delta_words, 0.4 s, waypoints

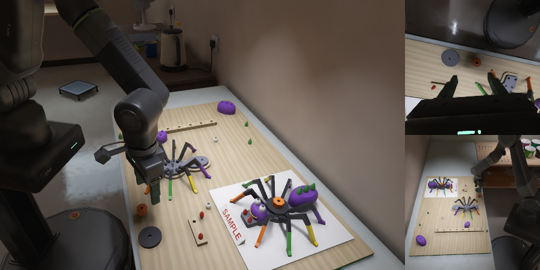R -125 496 465, -1 100 1, -60 -1 80, 70. Base. Camera 1399, 1 57 82, 100 -2 0

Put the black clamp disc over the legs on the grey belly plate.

R right 8 down 38 near 63 ccw 17 tipright 1 B500500500
